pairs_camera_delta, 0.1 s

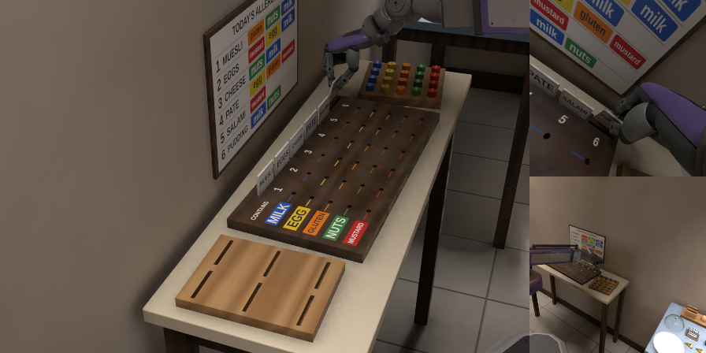R 159 -212 1577, -12 84 54, -92 -30 26, 0, tips 15 39 122, 24 53 121, 7 53 122, -8 29 64, -17 31 56. Base. Camera 742, -2 -84 -54

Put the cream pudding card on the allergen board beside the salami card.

position x=+2 y=+4 z=-1 rotation rx=-0.5 ry=+0.0 rz=+0.1 thumb thumb_x=+1 thumb_y=+11 thumb_z=-4 index index_x=-1 index_y=-5 index_z=-1 middle middle_x=-1 middle_y=-6 middle_z=-3 ring ring_x=+0 ring_y=+0 ring_z=-2 little little_x=+0 little_y=+0 little_z=+1 | base forward=+0 left=+0 turn_left=+0.0
